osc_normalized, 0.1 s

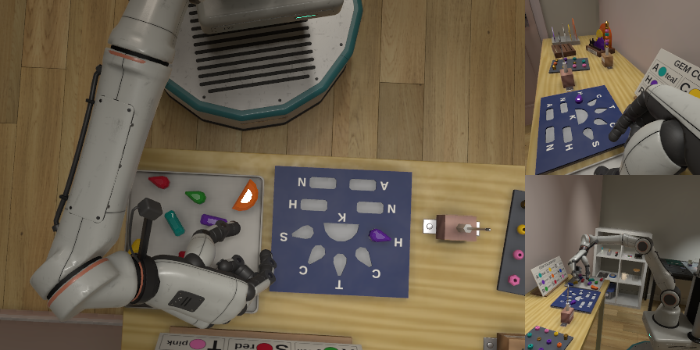R 617 -73 72, -35 41 -84, 76 65 0, 25, tips 21 34 176, 21 100 178, 9 61 105, -14 57 94, -30 55 85. Base. Camera 579 -42 1011, -7 1 -100, 15 99 0

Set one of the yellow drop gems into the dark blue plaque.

[-0.022, -0.148, -0.015, -0.001, 0.002, -0.083, 0.63, 0.000, 0.000, 0.000, 0.000, 0.000, 0.000, 0.000, 0.000, 0.000, 0.000, 0.000, 0.000, 0.000, 0.000, 0.000, 0.000, 0.000, 0.000]
